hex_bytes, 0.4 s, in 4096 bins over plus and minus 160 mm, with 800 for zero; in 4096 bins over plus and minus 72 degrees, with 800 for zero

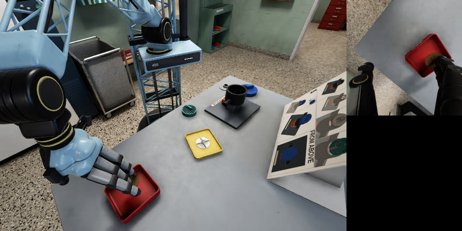R -239 407 203, 0 100 0, 100 0 -6, 152, tips 0 -93 176, 30 91 178, 0 91 178, -30 124 157. Camera 505, -4 67 74, 100 6 0

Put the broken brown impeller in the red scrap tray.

7FA805843800800800000800800800800800800800800800800800800
